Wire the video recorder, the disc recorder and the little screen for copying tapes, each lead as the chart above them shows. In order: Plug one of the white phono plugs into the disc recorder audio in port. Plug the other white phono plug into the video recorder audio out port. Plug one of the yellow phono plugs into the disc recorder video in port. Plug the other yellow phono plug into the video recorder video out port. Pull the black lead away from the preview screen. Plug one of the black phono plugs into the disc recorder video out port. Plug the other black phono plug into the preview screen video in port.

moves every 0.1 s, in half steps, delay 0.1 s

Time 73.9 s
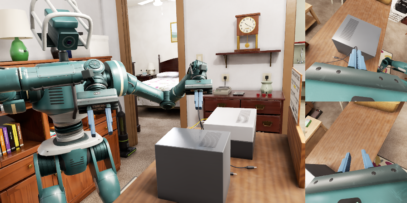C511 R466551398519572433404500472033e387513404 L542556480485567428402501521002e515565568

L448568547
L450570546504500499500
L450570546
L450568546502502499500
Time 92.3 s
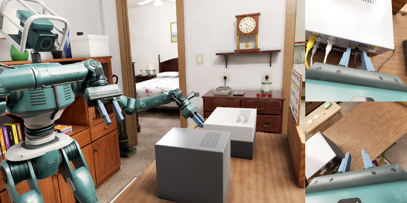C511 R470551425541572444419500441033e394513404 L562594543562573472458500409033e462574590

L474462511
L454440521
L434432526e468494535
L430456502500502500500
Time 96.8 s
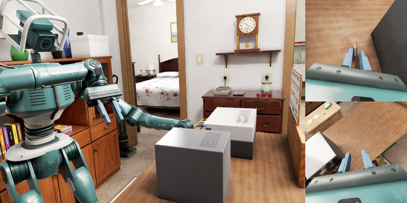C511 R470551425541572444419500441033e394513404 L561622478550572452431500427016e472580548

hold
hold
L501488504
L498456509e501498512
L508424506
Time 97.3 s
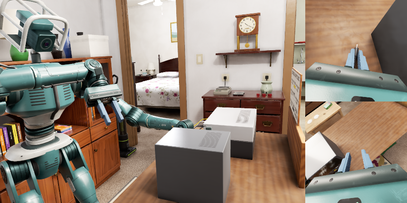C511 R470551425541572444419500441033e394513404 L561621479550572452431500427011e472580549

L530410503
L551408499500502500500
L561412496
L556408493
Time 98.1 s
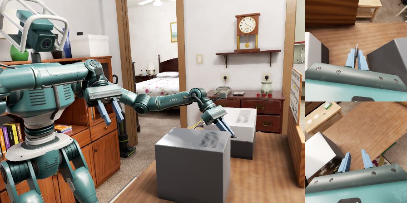C511 R470551425541572444419500441033e394513404 L575583478550572451430499428011e485561542

L432424493500492500500
L416440493500490500500
L406452496500490500500
L400460496498490501500
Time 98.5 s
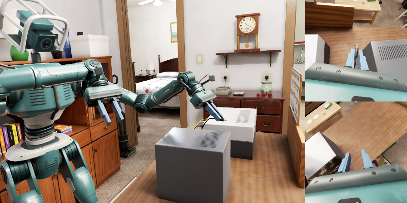C511 R470551425541572444419500441033e394513404 L562566477553572455435500424011e484563546

L396466497499490502500
L394474499501490502500e498502525
L394478497501492502500e508484537
L392486498499492502500e513472540
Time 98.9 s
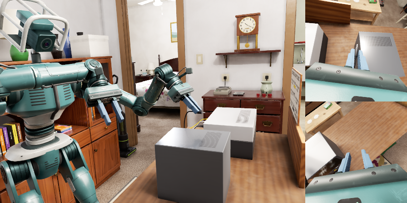C511 R470551425541572444419500441033e394513404 L541558476557571459442500419011e483566551

L389494496499490502500e514468536
L391508496501490502500e515464525
L394520497501490504500e514464515
L400538496499490504500e510472508
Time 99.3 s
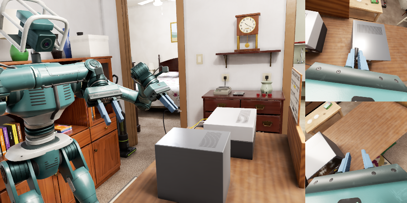C511 R470551425541572444419500441033e394513404 L518556476560571464448500415011e485560558

L406558496499490502500e507480502
L420576494501492502500e506486498
L438588494501492502500e505488497
L455598495501494502500e501496498
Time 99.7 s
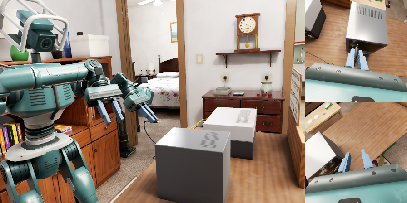C511 R470551425541572444419500441033e394513404 L499567475563571468455500411011e487555559

L470604496501496502500e492518500
L480608495501496502500e484540500
L490608494499496502500e480544501
L497604495e488526501
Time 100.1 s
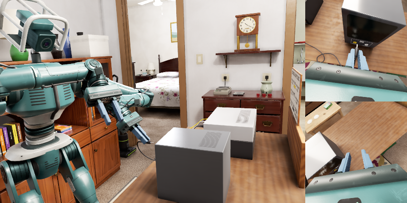C511 R470551425541572444419500441033e394513404 L492589474564572472459500409011e486558558

L501598496e506490490
L505586495500498500500e519466476
L508572498501498502500e520458468
L506550500e514468476
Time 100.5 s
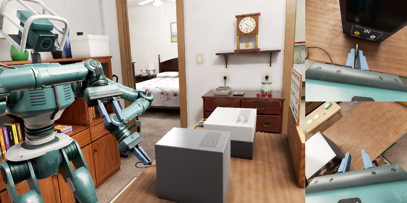C511 R470551425541572444419500441033e394513404 L492610472565571472461500408011e486559556

L502524501e507484488
hold
hold
hold
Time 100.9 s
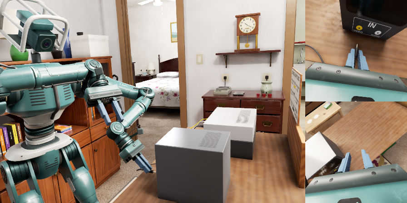C511 R470551425541572444419500441033e394513404 L493616472564572473461500408011e488554552

hold
L523498494
L544498486501502498500
L552498484
L544498486499502498500
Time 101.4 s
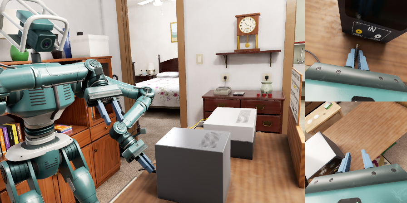C511 R470551425541572444419500441033e394513404 L498616471564572473461500408011e488553552

L534498489
L527498491499500498500
L521500492
L517500493
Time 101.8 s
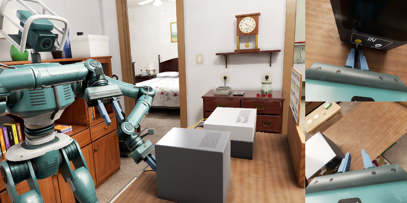C511 R470551425541572444419500441033e394513404 L506615468565571472460500408011e489552552

L515500494
L513500494
hold
L508500498
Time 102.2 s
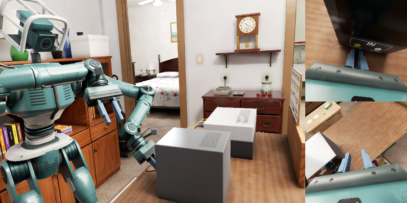C511 R470551425541572444419500441033e394513404 L508615467565571472460500408011e489552551

hold
L506502498499500498500
hold
hold
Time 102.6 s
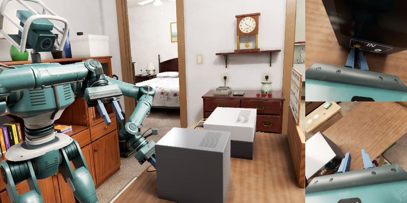C511 R470551425541572444419500441033e394513404 L509615467565571472460500408011e489552551

L508500498
L512500497
L517500493
L521500492
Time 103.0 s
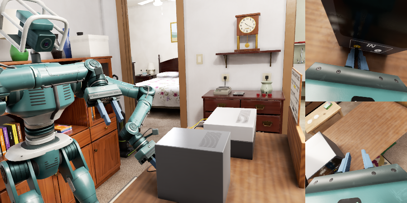C511 R470551425541572444419500441033e394513404 L509615467565571472460500409011e489552551

L521500492
L521500492
hold
hold
L512500497e501496498
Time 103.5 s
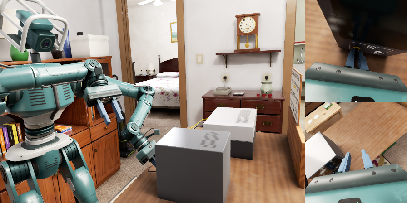C511 R470551426541572444419500441033e394513404 L510615466564571472460500408011e489552551

L506500498e501494498
L502500501
L499500502
hold
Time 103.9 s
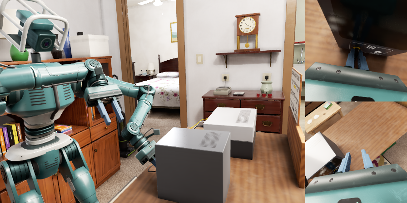C511 R470551425541572444419500441033e394513404 L510615466565571472460500408011e489551551

hold
hold
L497498503500500500522
hold
hold
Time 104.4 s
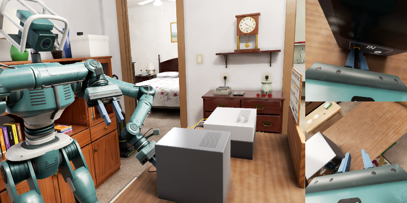C511 R470551425541572444419500441033e394513404 L510615466565571471460500409012e489551551

L500500500
hold
hold
L492488502
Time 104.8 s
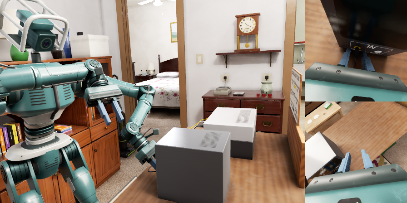C511 R470551425541572444419500441033e394513404 L510615466565570472460500408033e489551551

L479468508
L463450516
L448442524
L441436526
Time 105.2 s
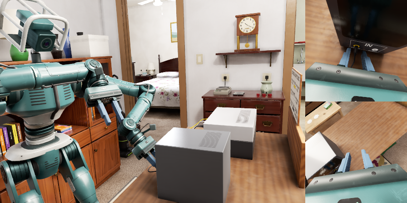C511 R470551425541572444419500441033e394513404 L506609468565570471460500409033e490549553

L442432524e506476507
L448428522e506472500
L459426517502498499500e508472498
L473432513e505474495
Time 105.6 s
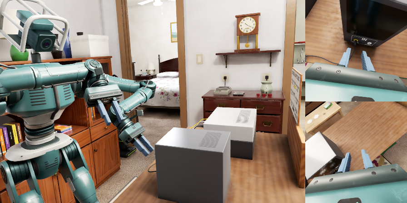C511 R470551425541572444419500441033e394513404 L493595473565570471459500409033e491544556

L481444507e505476497
L489462505
L494482502
hold
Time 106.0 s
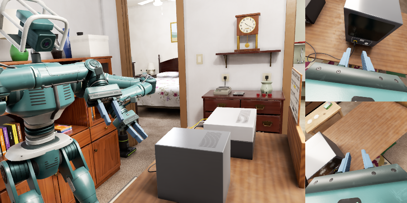C511 R470551425541572444419500441033e394513404 L489583476565570472460501408033e492540555

hold
hold
hold
hold
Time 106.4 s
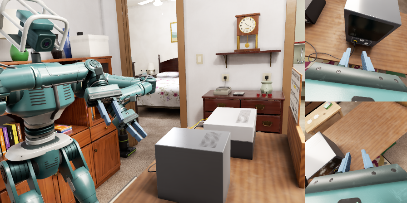C511 R470551425541572444419500441033e394513404 L488582476565571472460501408033e492539555

hold
hold
hold
hold
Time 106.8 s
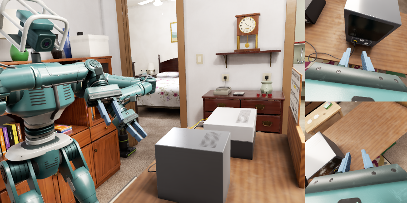C511 R470551425541572444419500441033e394513404 L488582476565571472460501408033e492539555

done
